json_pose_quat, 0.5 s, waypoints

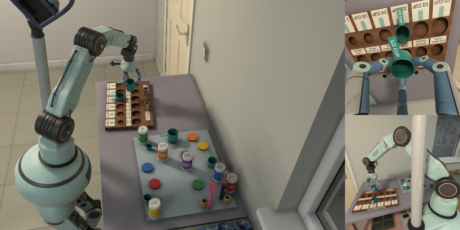R 338 458 154, 0 -1 -100, 69 72 0, 46, tips 0 -31 146, 27 15 146, -27 15 146. Base. Camera 223 -1117 1344, 17 72 -67, 98 -19 4
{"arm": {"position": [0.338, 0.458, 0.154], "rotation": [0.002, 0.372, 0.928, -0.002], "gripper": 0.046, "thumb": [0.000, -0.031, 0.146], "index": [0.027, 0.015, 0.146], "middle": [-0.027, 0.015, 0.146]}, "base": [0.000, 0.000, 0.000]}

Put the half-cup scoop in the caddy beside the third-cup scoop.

{"arm": {"position": [0.290, 0.533, 0.100], "rotation": [0.002, 0.424, 0.906, 0.001], "gripper": 0.032, "thumb": [0.000, -0.025, 0.143], "index": [0.018, 0.010, 0.143], "middle": [-0.017, 0.010, 0.143]}}
